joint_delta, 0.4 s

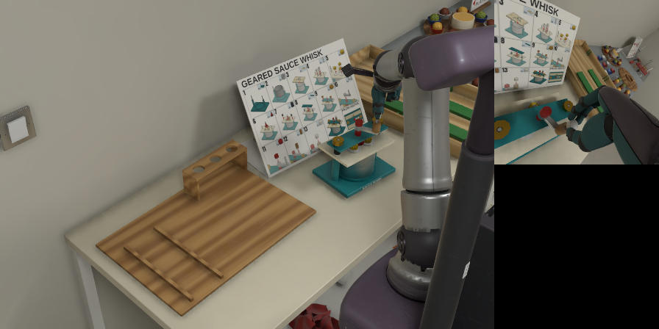R joints 39 29 -6 92 -16 24 26, 474 -410 234, -1 -1 -100, 54 -84 0, 11, tips 15 32 124, 24 57 125, 7 58 125, -10 43 56, -22 42 51. Torso joints 720. Base. Camera -365 906 1248, 57 -55 -62, -70 -71 -1

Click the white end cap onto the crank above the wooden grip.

R494509492506496485508489t501508498i499497499m500496499r500499500l501500500 B500500500
